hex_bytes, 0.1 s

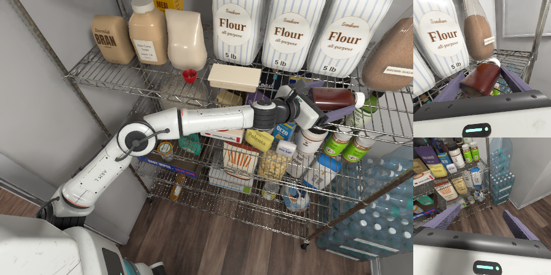R 184 691 -116, 42 66 63, 67 24 -70, 128. L 344 478 472, 88 22 42, 43 0 -90, 107. Camera 1782, -4 81 58, 100 5 0

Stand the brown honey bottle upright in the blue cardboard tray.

8008008008008008000007F87E27F685C7FB7F1343
